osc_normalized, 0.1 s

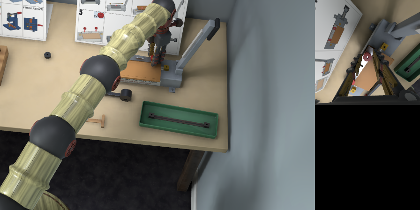R 616 -609 95, 0 0 -100, -98 -21 0, 33. Camera -391 -116 1665, 44 -24 -86, -30 -95 11

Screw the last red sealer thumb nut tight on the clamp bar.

[-0.001, -0.001, -0.002, 0.001, 0.003, 0.088, 0.50]
